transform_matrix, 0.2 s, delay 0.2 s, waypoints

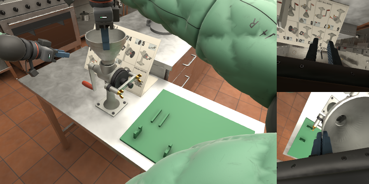R 648 -123 359, 0 0 -100, 74 67 0, 2. L 678 144 227, 86 -7 -50, 8 100 0, 24. Base. Camera 267 -444 620, 65 33 -69, 49 -87 4
right matrix: -0.668 0.744 0.003 0.648 0.744 0.668 -0.005 -0.123 -0.006 -0.001 -1.000 0.359; gripper: 0.002
left matrix: -0.500 0.079 0.862 0.678 0.042 0.997 -0.067 0.144 -0.865 0.003 -0.502 0.227; gripper: 0.024
base: 0.000 0.000 0.000

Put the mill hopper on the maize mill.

right matrix: -0.706 0.707 0.038 0.649 0.708 0.705 0.037 -0.122 -0.001 0.053 -0.999 0.353; gripper: 0.000
left matrix: -0.498 0.074 0.864 0.678 0.040 0.997 -0.062 0.144 -0.866 0.003 -0.499 0.226
base: 0.000 0.000 0.001
